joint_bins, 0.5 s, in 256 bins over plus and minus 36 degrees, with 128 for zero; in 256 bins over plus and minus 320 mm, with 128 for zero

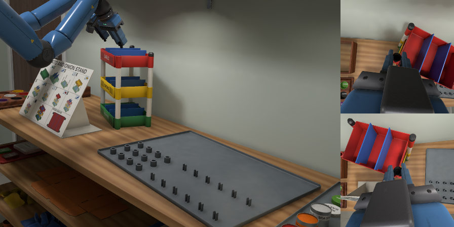R joints -8 40 96 -2 -96 2, 729 -124 383, 64 6 -77, 10 -100 0, 23. L joints -7 54 67 0 -81 1, 825 127 383, 64 -8 -77, -11 -99 1, 23. Torso joints 801. Base. Camera -263 -1380 527, 70 67 -27, 70 -71 6

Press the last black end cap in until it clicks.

127 129 126 127 129 129 1 129 128 127 129 129 127 0 128 128 128 128
